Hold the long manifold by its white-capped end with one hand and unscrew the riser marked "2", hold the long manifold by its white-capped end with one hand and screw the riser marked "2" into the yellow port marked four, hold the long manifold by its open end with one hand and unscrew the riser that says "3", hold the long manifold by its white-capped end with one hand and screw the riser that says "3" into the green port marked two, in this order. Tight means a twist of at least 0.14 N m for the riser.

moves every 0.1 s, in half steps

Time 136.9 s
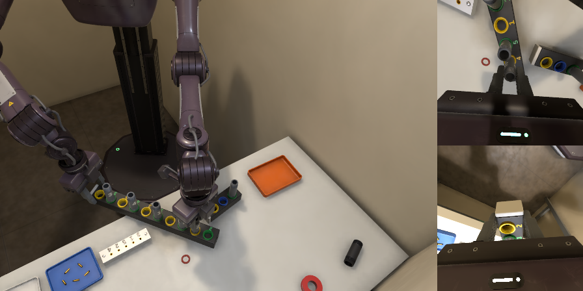C550 R427698365523597492533500594045e357612419 L498680338500600500570500572020e489628429

L499498502500618500500
L499498504500618500500
L499498504500616500500
L499498504500616500500
L499498504500618500500
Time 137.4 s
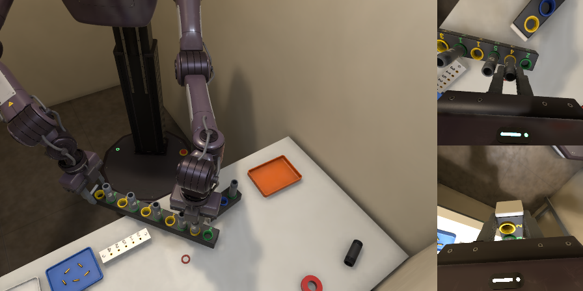C550 R427698365523597492534500594045e357612419 L498680338500600500595500468020e492626427

L497498503500618500500
L497498503500616500500
L497498503500618500500
L496498505500618500500
L496498505500616500500
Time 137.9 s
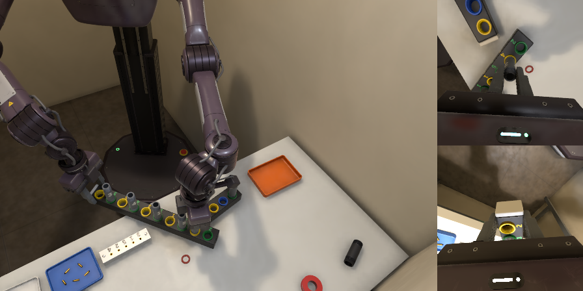C550 R427698365523597492534500594045e357612419 L498681338500600500512500401020e497617422

L498498506500616500500
L498498506500618500500
L498498506500616500500
L498498506500616500500
L498498506500618500500
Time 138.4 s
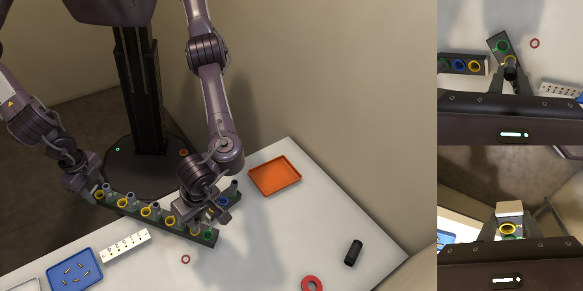C550 R427698365523597492534500594045e357612419 L498681338500600500417500445020e500607418

L498498506500618500500
L498498506500618500500
L498498506500610500510
L498498506500568500506
hold
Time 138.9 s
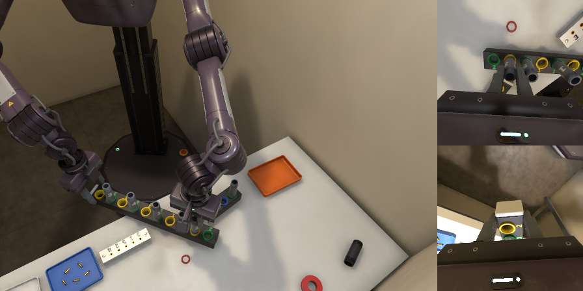C550 R427698365523597492534500594045e358612419 L498681338500600500407500537020e500602416

hold
L498496506500500500500
hold
hold
L497496508
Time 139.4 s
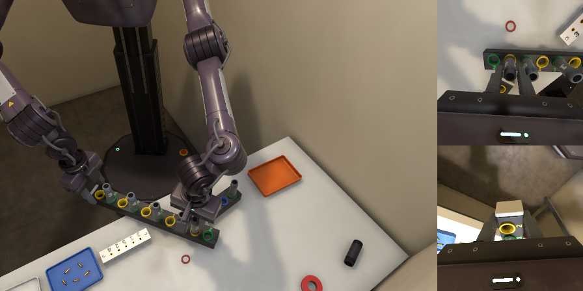C550 R427698365523597492534500594045e357612419 L498681338500600500408500538026e500602416

hold
hold
hold
L498496506500450500500e499512504
L498496506500402500500
L497498508500384500500
